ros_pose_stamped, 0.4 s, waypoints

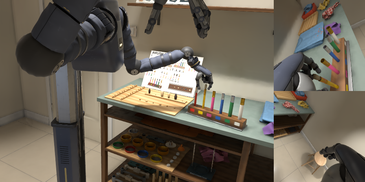R 316 -469 582, 0 0 -100, 100 0 0, 96, tips 15 -12 123, 21 106 124, 4 106 125, -13 107 122, -28 104 102. L 555 379 179, 5 0 -100, -100 5 -5, 23, tips 15 -21 124, 15 -74 125, 6 -45 69, -10 -39 62, -22 -41 56. Base. Camera 282 -1073 643, -7 94 -33, 100 9 3
right_pose: {position: {x: 0.3158, y: -0.4692, z: 0.5816}, orientation: {x: -0.708, y: -0.707, z: 0.000, w: 0.001}}
right_gripper: {position: 0.0960}
right_thumb: {thumb_x: 0.0149, thumb_y: -0.0120, thumb_z: 0.1231}
right_index: {index_x: 0.0211, index_y: 0.1056, index_z: 0.1242}
right_middle: {middle_x: 0.0039, middle_y: 0.1063, middle_z: 0.1253}
right_ring: {ring_x: -0.0126, ring_y: 0.1067, ring_z: 0.1216}
right_little: {little_x: -0.0282, little_y: 0.1043, little_z: 0.1022}
left_pose: {position: {x: 0.5547, y: 0.3794, z: 0.1794}, orientation: {x: -0.689, y: 0.725, z: -0.017, w: 0.016}}
left_gripper: {position: 0.0234}
left_thumb: {thumb_x: 0.0147, thumb_y: -0.0208, thumb_z: 0.1238}
left_index: {index_x: 0.0151, index_y: -0.0739, index_z: 0.1248}
left_middle: {middle_x: 0.0061, middle_y: -0.0445, middle_z: 0.0691}
left_ring: {ring_x: -0.0096, ring_y: -0.0390, ring_z: 0.0623}
left_little: {little_x: -0.0219, little_y: -0.0405, little_z: 0.0563}
base: {forward: 0.0000, left: 0.0000, turn_left: 0.000}

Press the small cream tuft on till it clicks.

right_pose: {position: {x: 0.3155, y: -0.4691, z: 0.5818}, orientation: {x: -0.708, y: -0.707, z: -0.001, w: 0.001}}
left_pose: {position: {x: 0.5520, y: 0.3776, z: 0.1682}, orientation: {x: -0.689, y: 0.725, z: -0.018, w: 0.018}}
left_gripper: {position: 0.0245}
left_thumb: {thumb_x: 0.0148, thumb_y: -0.0198, thumb_z: 0.1238}
left_index: {index_x: 0.0151, index_y: -0.0745, index_z: 0.1248}
left_middle: {middle_x: 0.0061, middle_y: -0.0436, middle_z: 0.0739}
left_ring: {ring_x: -0.0096, ring_y: -0.0393, ring_z: 0.0648}
left_little: {little_x: -0.0219, little_y: -0.0405, little_z: 0.0580}
base: {forward: 0.0000, left: 0.0001, turn_left: 0.000}
